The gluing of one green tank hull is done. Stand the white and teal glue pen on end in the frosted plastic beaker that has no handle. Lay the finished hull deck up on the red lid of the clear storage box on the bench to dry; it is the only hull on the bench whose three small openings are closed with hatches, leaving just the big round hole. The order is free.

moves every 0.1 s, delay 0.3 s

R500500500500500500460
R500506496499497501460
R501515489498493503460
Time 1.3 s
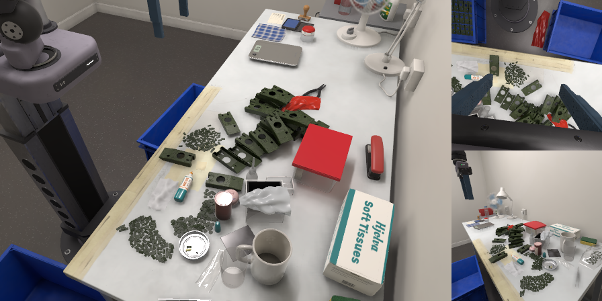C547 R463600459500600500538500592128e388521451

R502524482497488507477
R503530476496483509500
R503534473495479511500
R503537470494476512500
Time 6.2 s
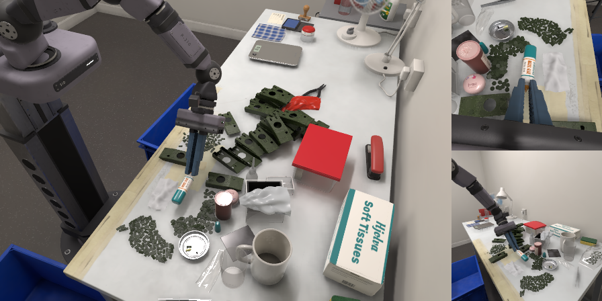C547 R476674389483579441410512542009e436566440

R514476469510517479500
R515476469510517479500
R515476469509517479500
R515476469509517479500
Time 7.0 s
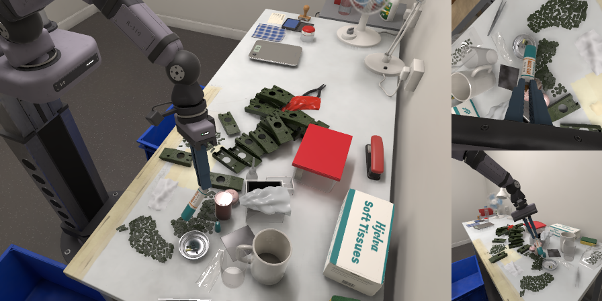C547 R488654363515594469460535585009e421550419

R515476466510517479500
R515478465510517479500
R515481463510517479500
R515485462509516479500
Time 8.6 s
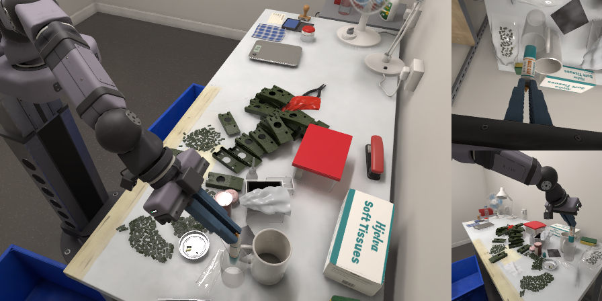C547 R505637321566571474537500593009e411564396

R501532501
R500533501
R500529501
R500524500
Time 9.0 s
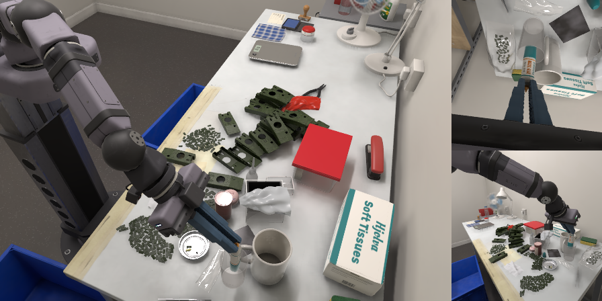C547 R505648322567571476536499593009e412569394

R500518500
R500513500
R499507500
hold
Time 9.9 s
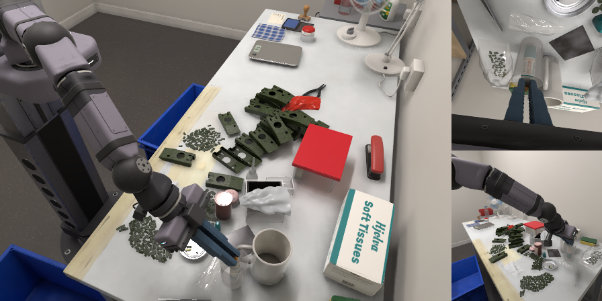C547 R505663322567570475536499593009e414579392

R500504500
R500504500
R500500500
hold
hold
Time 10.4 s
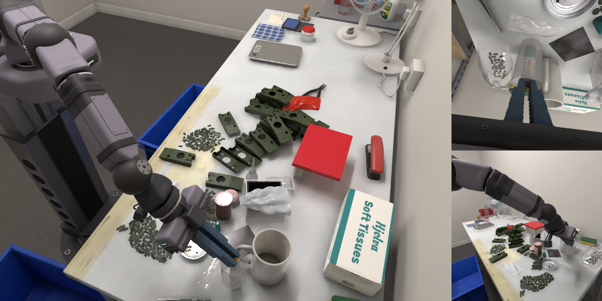C547 R505664322567570475536499593009e414580392

hold
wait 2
R500500500500500500511
hold
hold
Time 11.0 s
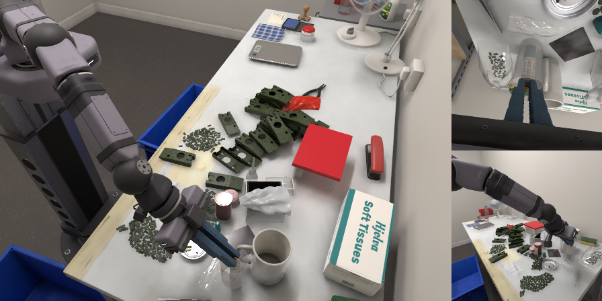C547 R505664322567570475536499593009e414580392

R499495500
R496487501
R493480502
R491476503
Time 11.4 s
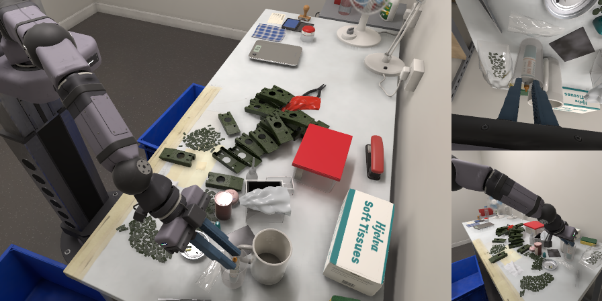C547 R505664322567570475536499593020e414580392

R493482503
hold
R500500501
hold
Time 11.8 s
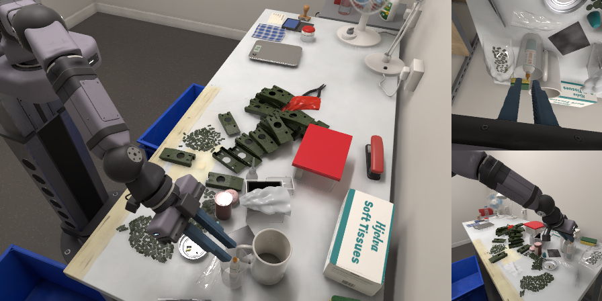C547 R502655323567570475536499593020e412571393

hold
hold
R497500506504504499540
R494499512509508498540
R491499518514512496529
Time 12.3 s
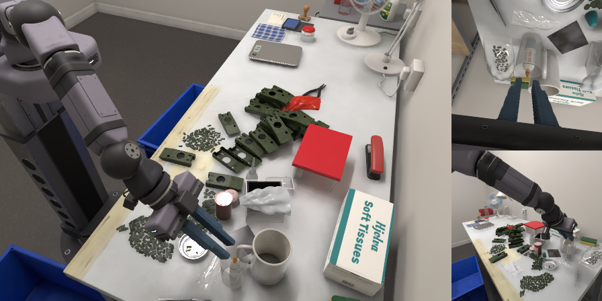C547 R502654323567570475536499593020e412569394

R490500520518515495500
R491501521521517494500
R492501522522518493500
R491502524522519493500
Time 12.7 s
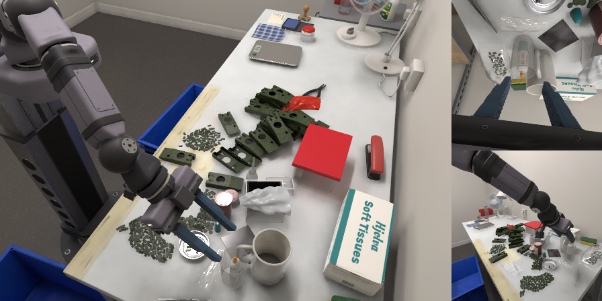C547 R500654328566571477545486588067e411564395

R492502524522519494500
R494503524522518494500
R495504524522518494500
R495504524523518493500
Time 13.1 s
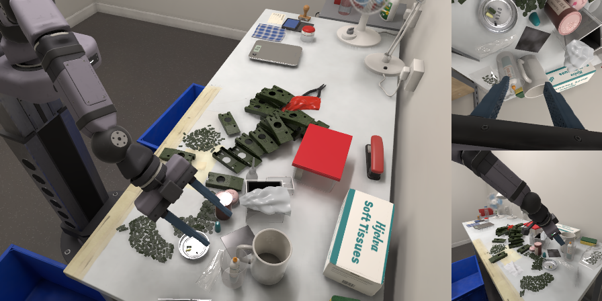C547 R496654337568571481564456564066e409558398

R496505525523519493500
R497506524522519494500
R498506524522518494500
R499506524522518493500
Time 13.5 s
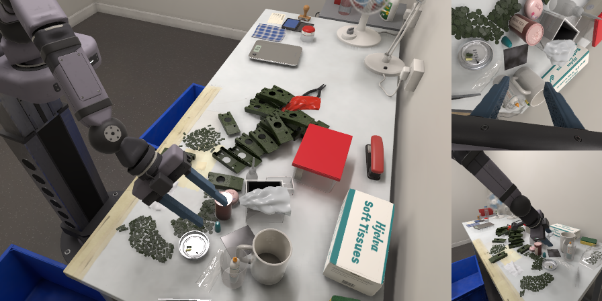C547 R493655348570570486571434526066e408553400

R498507523522519493500
R498507523522519493500
R499507523522518494500
R499507523522518494500
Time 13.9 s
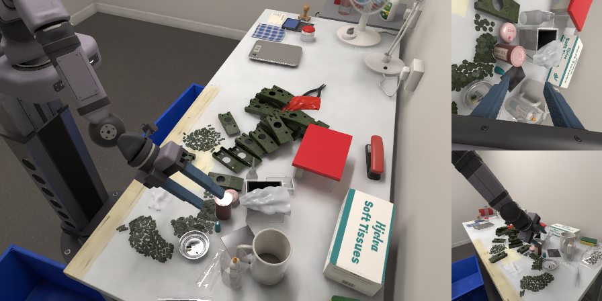C547 R492658358573567489565426482066e408551402

R499507523522519493500
R499507523522519493500
R499508523522519494500
R499508522522519494500
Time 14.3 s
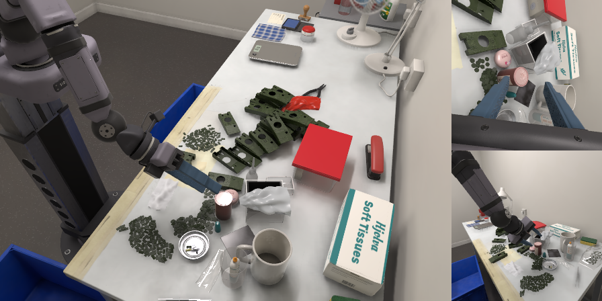C547 R492661368576564489548434442066e410550404

R499508522522519493500
R499508522522518493500
R499508522522518493500
R499508521520517494500
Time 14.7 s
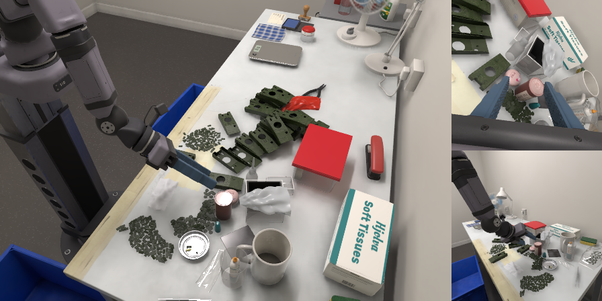C547 R491664377579560488521455413066e413551407

R498508519517515495500
R498507518513511496500
R499506516509507497500
R500504509505504499500
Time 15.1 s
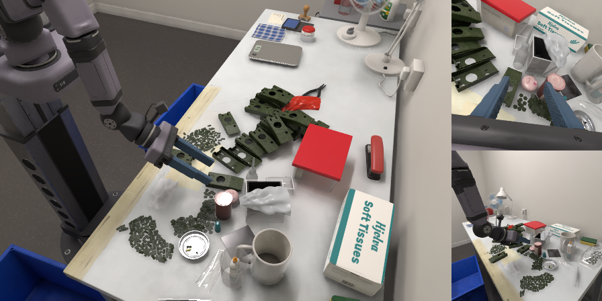C547 R491667387581557485492485401066e417553410

hold
R500500500
hold
R501501500499500500496
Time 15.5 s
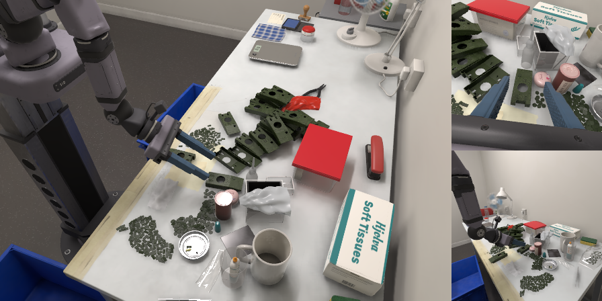C547 R490670393581556483479500402066e421555413

R503510501
R506520501500499499500
R508527501
R508527500500500500500
R506522501
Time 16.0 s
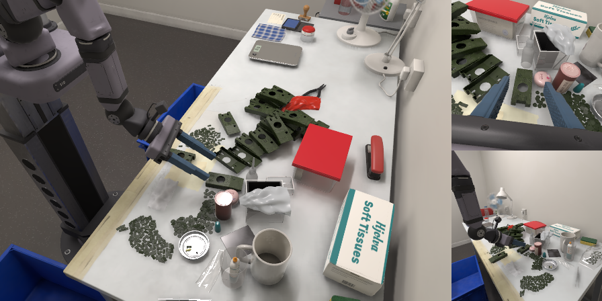C547 R491672393581556482479500402066e422557413

R504516501
R502508500
hold
R499500500
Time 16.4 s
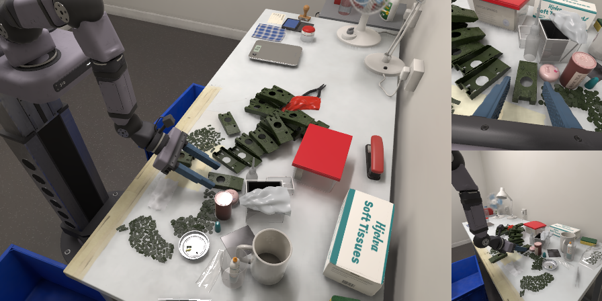C547 R494682393581555483480500402062e427568411

hold
R500500500500500500479
hold
hold
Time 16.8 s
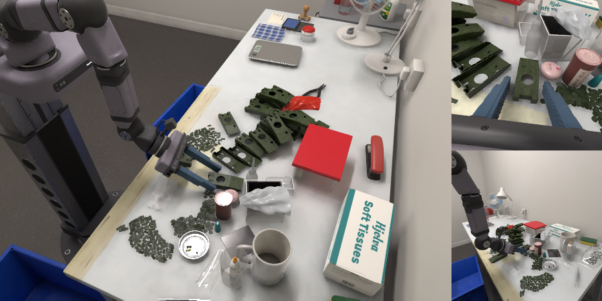C547 R494684393581555483480500402062e427570411

hold
hold
hold
hold
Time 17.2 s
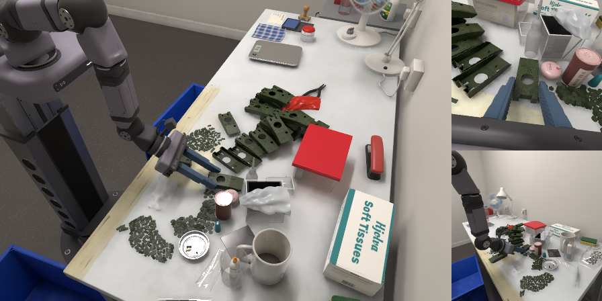C547 R494685393581555483480500402044e427570411

hold
R497489500
R495476500
R492462500500499500500
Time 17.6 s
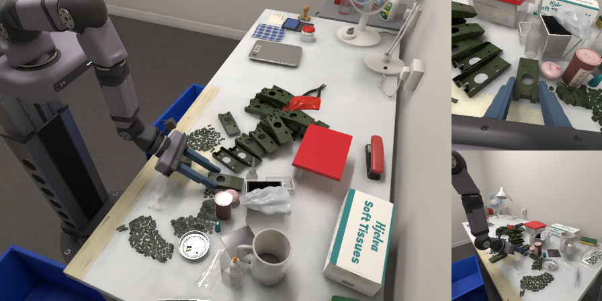C547 R494685393581555483480500402044e427570411

R490454500
R488446500500498500500
R489442501
R498441500500498500500
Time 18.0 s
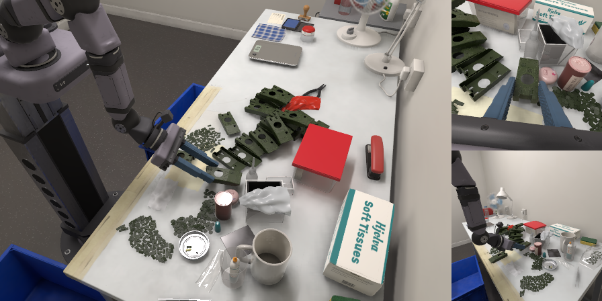C547 R492675393581556483480500402044e424561412

R511445499500497500500
R532462497
R551479496500498500500
R561493496500498500500
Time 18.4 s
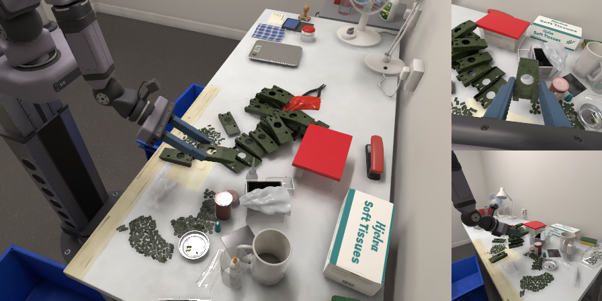C547 R489651394582556485483500402044e410539418

R562500496500498500500
R561502496500498499500
R561503496500498499500
R561506499500498500500
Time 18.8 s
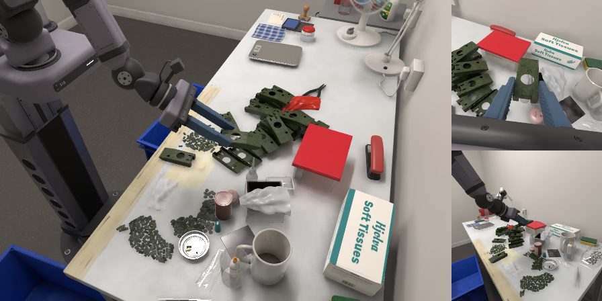C547 R507640392582556488486500401044e411538423

R560509502500498500500
R557515509500498499500
R552523515500498499500
R545530522500498499500
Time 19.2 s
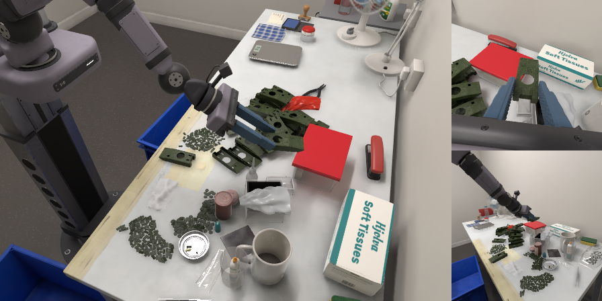C547 R534641391582556491489500401044e423551422

R538532526500498499500
R528527523
R519520516
R511513510
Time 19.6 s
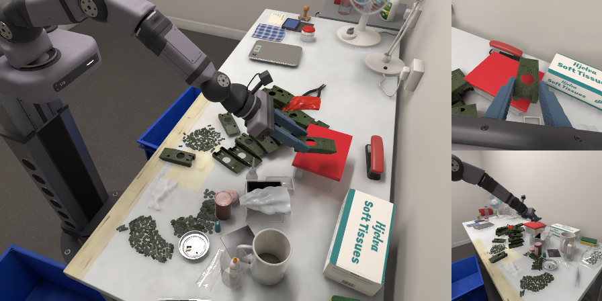C547 R555650397583556493492500400044e435572424

R507509507
hold
R501502501
hold
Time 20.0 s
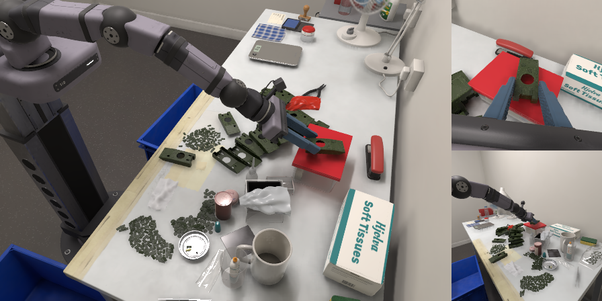C547 R564659405583556494493500400044e439587428

hold
hold
R501502502
R501503504
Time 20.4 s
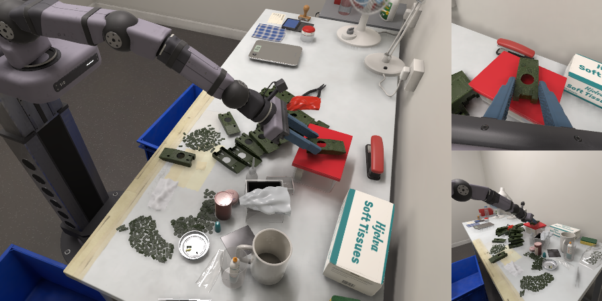C547 R565660406583556494493500400044e439589429

R501504505
R501503505
R501503505
R501504503
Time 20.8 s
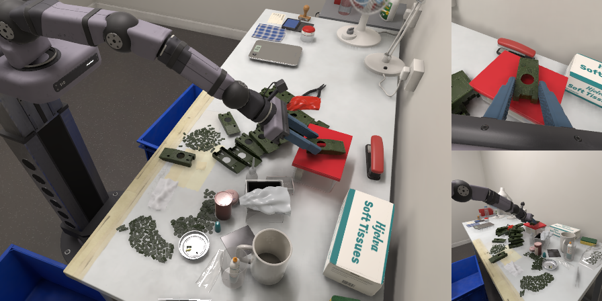C547 R565661406583556494493500400044e439590429

R500505501
R500505500
R500500500
hold
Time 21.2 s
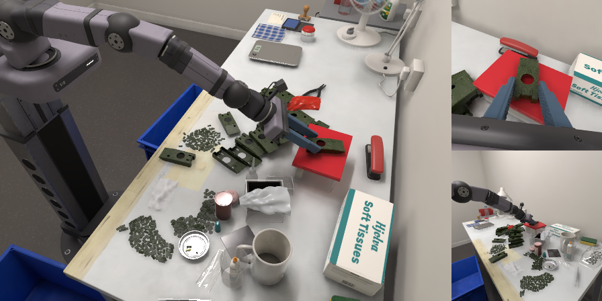C547 R566662408583556494493500400044e439591430

hold
hold
hold
hold
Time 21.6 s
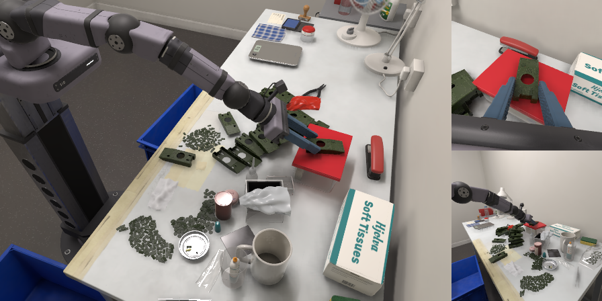C547 R566663409583556495493500400044e439591430

R500500499500500500522
hold
hold
hold
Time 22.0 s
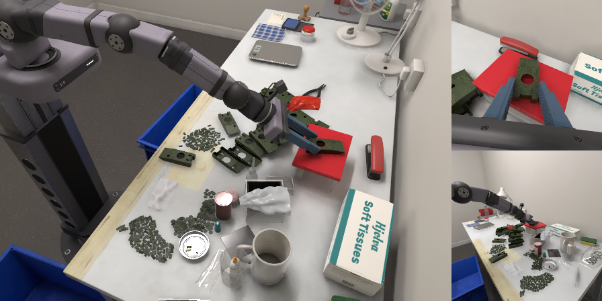C547 R566663409583556494493500400044e439591430

R499498501
R496488501
R491476501
R485471501
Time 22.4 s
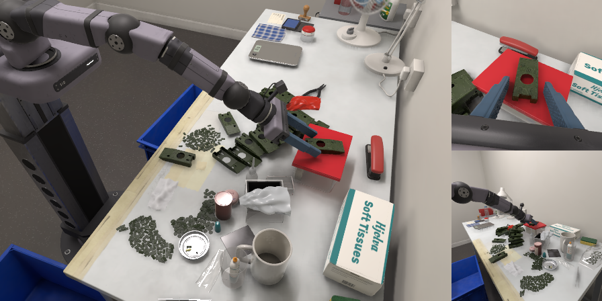C547 R566663408583556495493500400066e439591430

R480473501
R479474502
R477474502
R474476503500499501500
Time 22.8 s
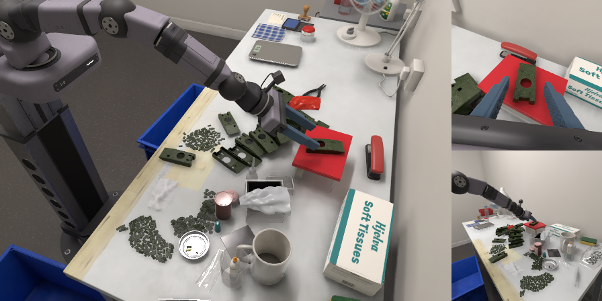C547 R562654409583555494493500400066e438579430

R481484502
R492494501
hold
hold
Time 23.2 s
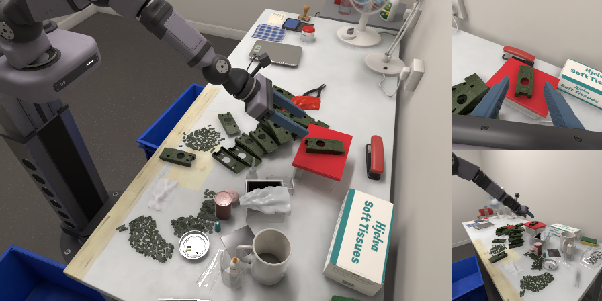C547 R552643409583555495494500400066e432561430

hold
hold
hold
hold
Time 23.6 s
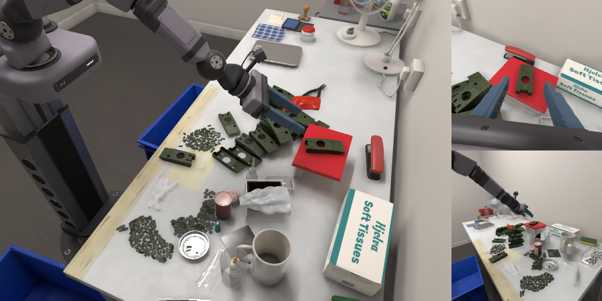C547 R551641409583556495494500400066e431559430

hold
hold
hold
hold
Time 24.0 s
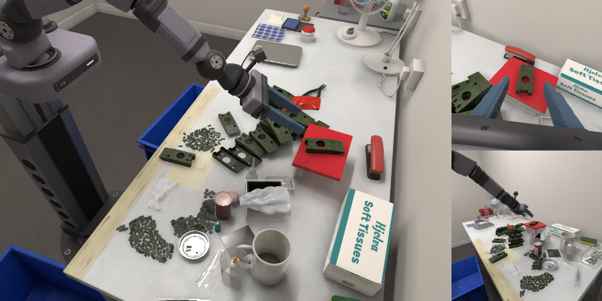C547 R550641409583556495494500400066e431559430

hold
hold
hold
hold
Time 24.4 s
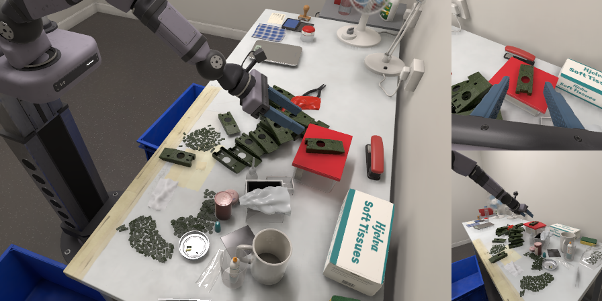C547 R550641409583556495494500400066e431559430

done
